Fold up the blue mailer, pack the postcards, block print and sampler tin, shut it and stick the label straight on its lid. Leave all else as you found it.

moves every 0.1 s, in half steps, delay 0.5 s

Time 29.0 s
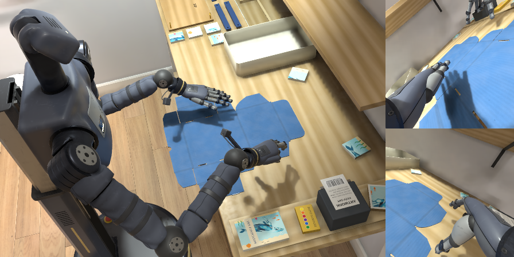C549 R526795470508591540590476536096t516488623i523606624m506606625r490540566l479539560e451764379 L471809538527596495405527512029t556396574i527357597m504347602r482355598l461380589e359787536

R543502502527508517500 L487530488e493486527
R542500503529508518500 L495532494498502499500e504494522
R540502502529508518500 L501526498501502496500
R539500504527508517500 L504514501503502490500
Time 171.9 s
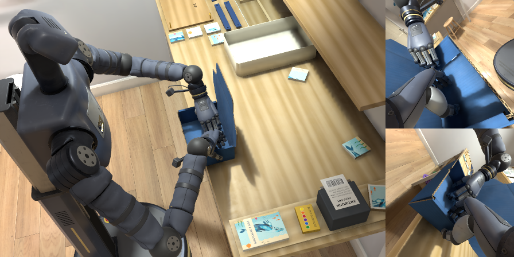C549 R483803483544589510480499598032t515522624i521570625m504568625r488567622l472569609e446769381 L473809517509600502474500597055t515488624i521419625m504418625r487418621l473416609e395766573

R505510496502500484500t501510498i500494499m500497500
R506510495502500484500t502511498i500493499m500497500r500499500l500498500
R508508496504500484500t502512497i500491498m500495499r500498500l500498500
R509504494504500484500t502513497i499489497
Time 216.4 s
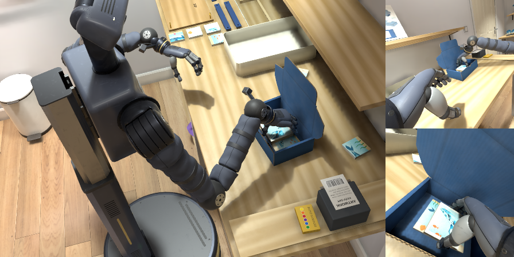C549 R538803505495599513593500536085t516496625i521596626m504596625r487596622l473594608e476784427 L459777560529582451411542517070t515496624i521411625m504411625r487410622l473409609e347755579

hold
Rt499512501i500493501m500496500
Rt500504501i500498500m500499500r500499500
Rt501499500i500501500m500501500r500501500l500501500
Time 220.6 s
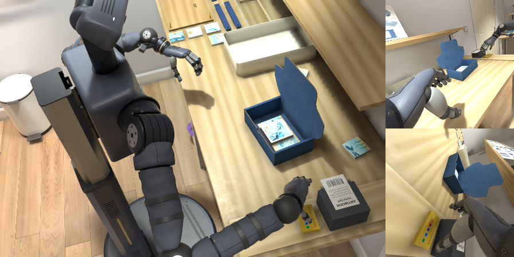C549 R548794418551586507491498600095t515490624i521599626m504603625r487603622l472602604e457752360 L459777560530582451411542517070t515496624i521411625m504411625r487410622l473409609e347755579

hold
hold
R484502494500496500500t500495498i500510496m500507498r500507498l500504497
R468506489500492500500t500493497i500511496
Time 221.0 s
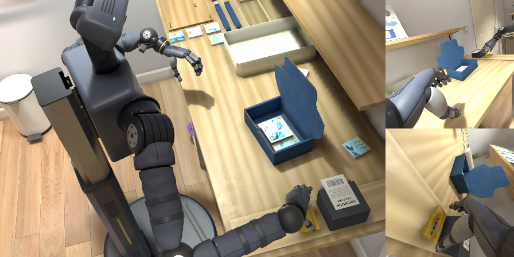C549 R549798415553585507486500599095t515490624i521599626m504603625r487603622l472602604e457754361 L459777560529582451411542517070t515496624i521411625m504411625r487410622l473409609e347755579

R462508487500492500500i500510496r500506498
R466506489500492500500l500504497
R480504492
hold
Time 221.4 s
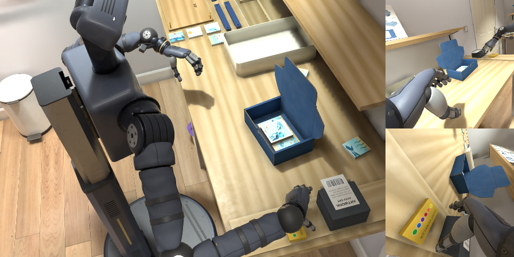C549 R549798415553585507486500599096t515490624i521599626m504603625r487604622l472602604e457754361 L459777560529582451411542517070t515496624i521411625m504411625r487410622l473409609e347755579

hold
Rl499504498
R500500498
R494504490500502500500l499504498
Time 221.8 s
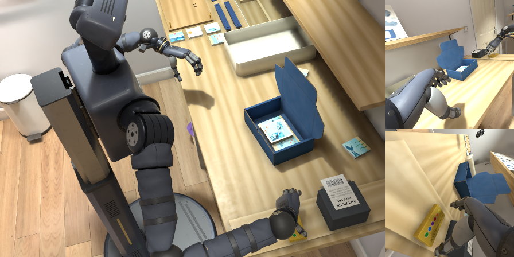C549 R541800413552585511480500598096t515484621i521606624m504610623r487611619l473603603e450754361 L459777560529582451411542517070t515496624i521411625m504411625r487410622l473409609e347755579

R490506482500504500500l499504498
R490508480500504500500l499502499
R490510480500504500500
R494516488l500501499
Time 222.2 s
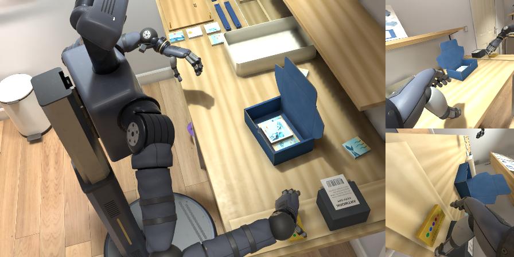C549 R541800413552585511480500598096t515484621i521606624m504610623r487611619l473605602e450754360 L459777560529582451411542517070t515496624i521411625m504411625r487410622l473409609e347755579

R498518494
R500522498
R500524500
R500514500
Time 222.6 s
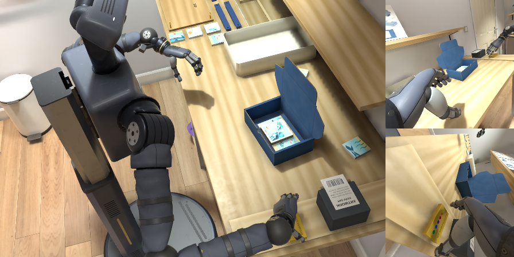C549 R539801409552585509482500598096t515484621i521606624m504610623r487611619l472608600e447754361 L459777560529582451411542517070t515496624i521411625m504411625r487410622l473409609e347755579

Rl500499501
Ri501507497
Ri501508496
Rt500504502i500495501m500496502r500496502l500495504
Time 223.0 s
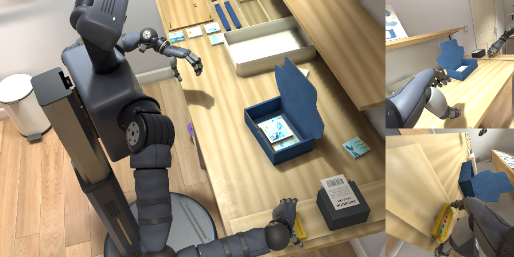C549 R538806408552585509483500599096t515484621i521606624m504610623r487611619l472609599e445756361 L459777560529582451411542517070t515496624i521411625m504411625r487410622l473409609e347755579

Rt500512504i500485503m500488502r500488502l500489506
R500500500500498500500t500512503i500489502m500488501r500488502l500489506
Rt500510501i500504498m500488500r500489501l500495502
R502500500500498500500t500494498i500509498m500495500l500498501
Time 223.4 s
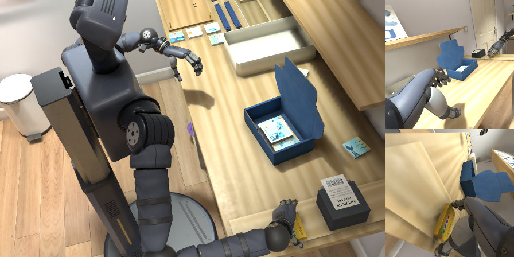C549 R538807408552585509483500599096t515484621i521608623m504610623r487611619l472608600e445756362 L459777560529582451411542517070t515496624i521411625m504411625r487410622l473409609e347755579

R502500500500498500500i500502500m500499500r500494500
R500500500500498500500t500501501i500491502
R500500498t500516504i500481501m500492500
Rt500521505i500483501m500490500
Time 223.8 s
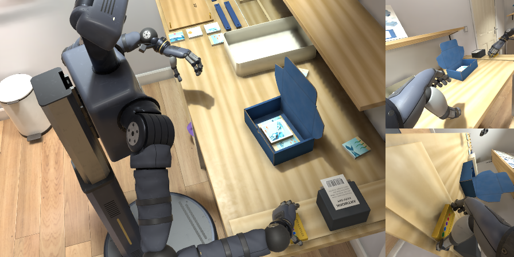C549 R538807408552585509482500598089t515494624i521597626m504598625r487599622l473595607e445756362 L459777560529582451411542517070t515496624i521411625m504411625r487410622l473409609e347755579

Rt500504501i500503500m500499501r500499500l500499500
R500498500t500512502i500501501m500499500
R500486502t501518502i500496501m500497500
R500472504t501519502i499490501m500493500
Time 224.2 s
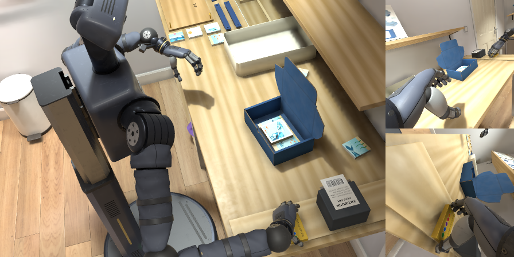C549 R538807408552585510481500598091t516491624i521597626m504596625r487592622l473594607e446756362 L459777560529582451411542517070t515496624i521411625m504411625r487410622l473409609e347755579

R500464510500498500500t500516502m500491500
R500460522i499489502
R501456546
R501454570500498500500i500490501
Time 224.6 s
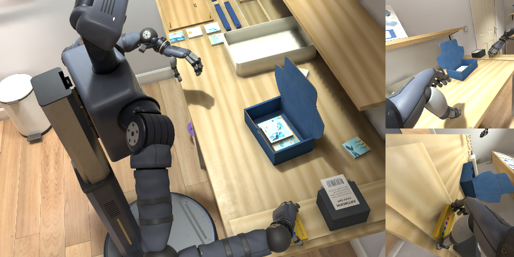C549 R538807407552585510481500598087t515495625i521597626m504597625r487591622l473593608e446756362 L459777560529582451411542517070t515496624i521411625m504411625r487410622l473409609e347755579

R500458590502496500500
R500466600502496500500
R500472604500496500500
R500478604500494500500
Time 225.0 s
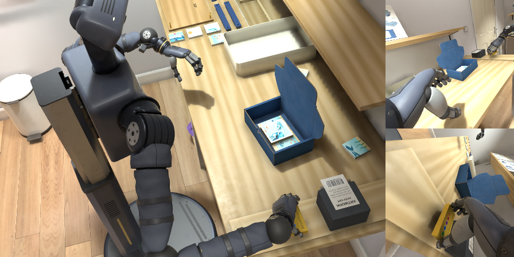C549 R539799411552585510480500598085t516496625i521596626m504596626r487591622l473593607e447754360 L459777560529582451411542517070t515496624i521411625m504411625r487410622l473409609e347755579

R500482604502494500500
R502486606502494500500
R502488606502494500500
R500490608502494500500e561544565
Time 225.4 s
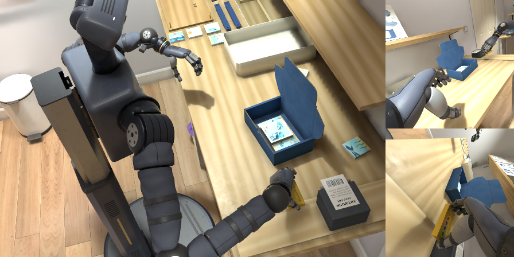C549 R539790431551585512478500598085t516495625i521596626m504596626r487591622l473593607e455752360 L459777560529582451411542517070t515496624i521411625m504411625r487410622l473409609e347755579

R500494608502494500500e554554581
R500496608500494500500e550552589
R500496608500492498500e548546593
R500498608502492498500
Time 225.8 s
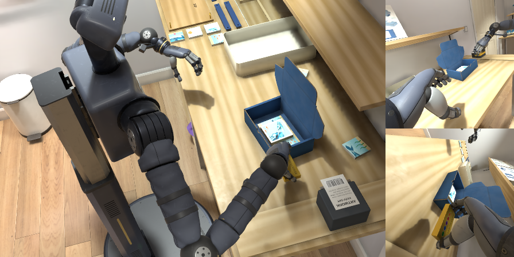C549 R539787454551585514474500597085t516495625i521596626m504596626r487591622l473593607e470753365 L459777560529582451411542517070t515496624i521411625m504411625r487410622l473409609e347755579

R500500606502494500500
R500502598500494500500
R500500578500494500500
R499500554
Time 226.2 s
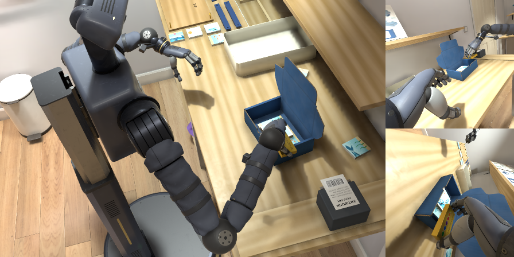C549 R539786478550585516470500595085t516495625i521596626m504596626r487591622l473593607e483763381 L459777560529582451411542517070t515496624i521411625m504411625r487410622l473409609e347755579

R499500526t499517502m501493500
hold
hold
hold
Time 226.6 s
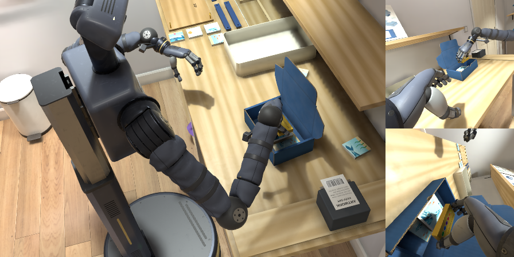C549 R539786500550585518465500594085t516495625i521596626m504596626r487591622l473593607e492770402 L459777560529582451411542517070t515496624i521411625m504411625r487410622l473409609e347755579

hold
R500506500
R502516500
R502532500
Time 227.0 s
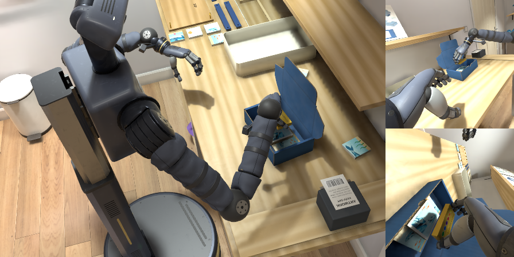C549 R539786505549585519465500594085t515495625i521596626m504596626r487591622l473593607e494771408 L459777560529582451411542517070t515496624i521411625m504411625r487410622l473409609e347755579

R504544500
R506544502
R504538502
R502528502
R500518500
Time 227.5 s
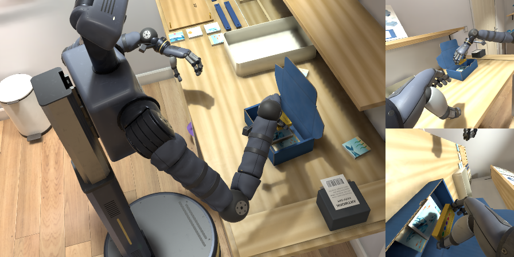C549 R539788505549585519465500594085t515495625i521596626m504596626r487591622l473593607e493771408 L459777560529582451411542517070t515496624i521411625m504411625r487410622l473409609e347755579

R500514500t501516502e490506502
R500512500e492506504
hold
hold
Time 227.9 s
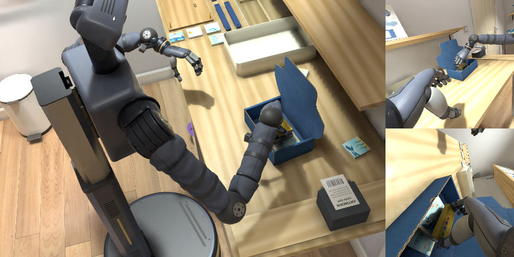C549 R540797505549585519465500594085t515495625i521596626m504596626r487591622l473593607e491773408 L459777560529582451411542517070t515496624i521411625m504411625r487410622l473409609e347755579

hold
Rt500512502i499493501m500495500l500499501 L516500500504498496500t500504500i500497500m500496500r500496500l500496499
Rt500504501i500498501m500498500l500500501 L534500501510496494500t500512500i500488500m500488500r500488500l500492496
R500490500t500499500i500501500m500501500r500501500l500501500 L556500503518492490500t500516499i500487500m500484500r501488500l499487494
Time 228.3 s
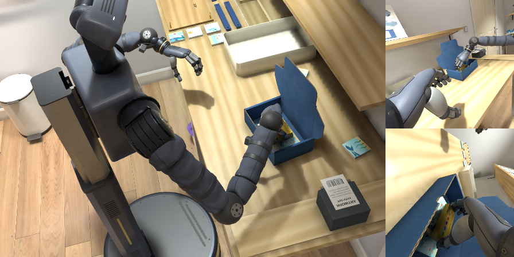C549 R540801506549585519465500593085t516495625i521596626m504596626r487591622l473593607e489774408 L459777560529582451411542517070t515496624i521411625m504411625r487410622l473409609e347755579

R500474500t500498500i500502500m500502500r500503500l500502499 L576500504522488484500r501491500
R496446498t500498500i500503500m500504500r500504500l500504498 L586498502526486481500i500495499r500493500
R492426494504502500500t500496499i500505499m500507500r500507500l500506497 L588500502526486481500e566548495
R494416494514508502500t500496499i500506499m500508500r500513500l499510495 L588500502526486479500e572560479
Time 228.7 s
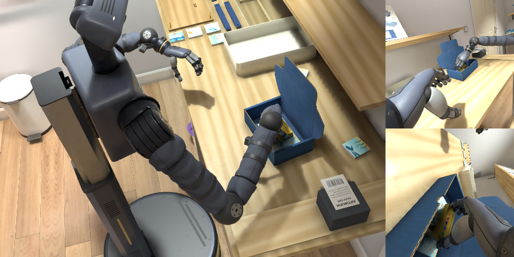C549 R540801506550585519465500593086t516495625i521596626m504596626r487591622l473593608e489774408 L461777560531582452411543517072t515496624i521410625m504410625r487409622l473408608e347755579

R498416496524514502500i500505499l499509496 L588500502528486479500e575562469
R502426496530520501500 L590500502528486479500e577560460
R504442494532520501500l499506497 L590500502526486481500e579556452
R504454496532520501500t500499500 L590502502526486481500e579550448
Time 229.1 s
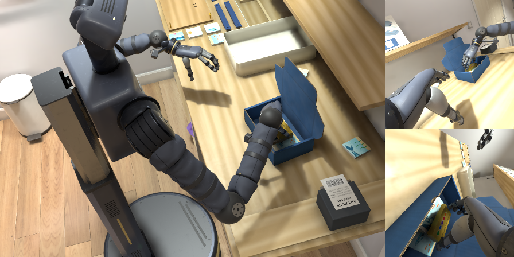C549 R540795505550585519465500593091t515492624i521599626m504598626r487594622l473593608e491773408 L476777562542585468415549518096t515512623i521396625m504395625r488395622l472396603e358760583

R504462496532522501500 L590504504528486481500e579542446
R504466496532522501500i500502499 L590504504528486481500e577536444
R504470496532520501500 L590504502526488479500e575530444
R504472498532520501500 L588504502526488479500e573522447
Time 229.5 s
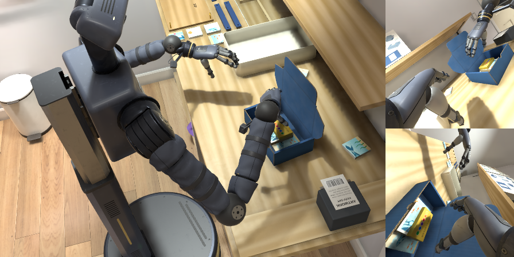C549 R539777505551581527474485595096t515489623i521605625m504606626r487607622l473601604e490772406 L496777563557582490421557520096t515512623i521395625m504394625r487393622l472396602e374772577

R504476498532520501500 L582504502526486483500
R502476498532520501500 L564504503520490488500
R502478496532522501500 L544504501514494490500
R502480498530522501500 L522502502
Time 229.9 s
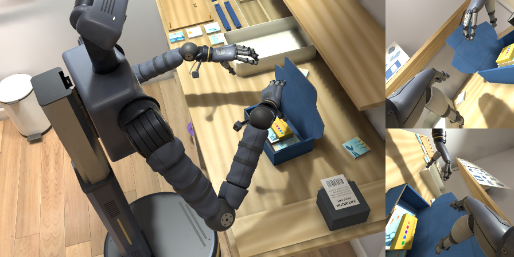C549 R540767504555574538489461592096t515488623i521603625m504606626r487607622l472605602e482777405 L516777565567573511427563525096t515512623i521395625m504394625r487393622l472396602e391781567

R500480498530520501500
R502482498532520501500e443518539
R502482498532522501500e449514533 L498502500
R502484500532522501500e449510537
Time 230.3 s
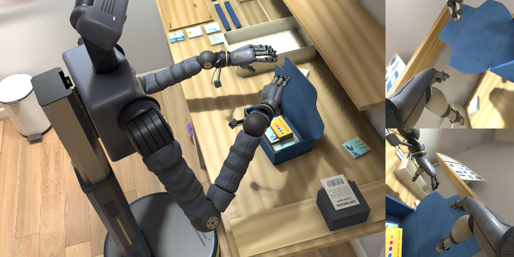C549 R541761504561565546503440580096t516488623i521602625m504606626r487607622l472605602e470784409 L534777566574561529432567530096t515512623i521395625m504394625r487393622l472396602e406785557

R502484500532520501500
R502484500532520501500
R502486500530522501500
R504488500528520501500e453498561
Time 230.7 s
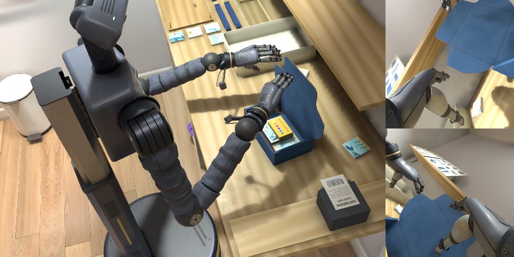C549 R542756503567554550516423562096t516488623i521602626m504606626r487607622l472605602e457789417 L537777567575558531434568532096t515512623i521395625m504394625r487393622l472396602e408785555

R512488504524516502500e475496547
R532492511514508500500e513496536
R552494519506504500500e547498527
R556498521e556498517
